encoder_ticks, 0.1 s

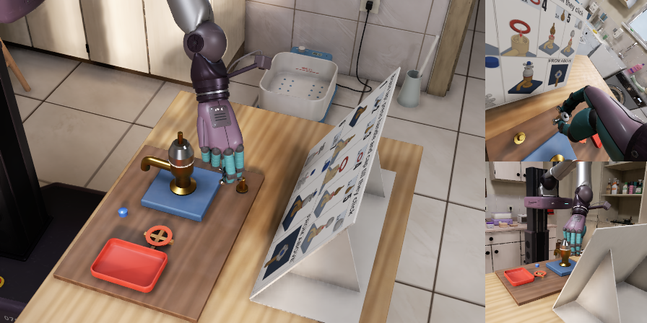R joints 0 67 -32 76 1 16 52, 641 -271 131, 0 0 -100, 50 -87 0, 17, tips 14 31 124, 23 63 125, 7 64 125, -10 43 56, -22 42 51. Torso joints 862. Camera 860 -1102 946, -17 72 -68, 97 25 2
2051,2813,1689,2915,2057,2225,2639,17,14,31,124,23,63,125,7,64,125,-10,43,56,-22,42,51,862

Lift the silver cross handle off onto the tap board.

2042,2922,1663,2842,2089,2227,2703,2,15,41,121,23,59,124,6,58,123,-10,42,56,-21,41,52,862
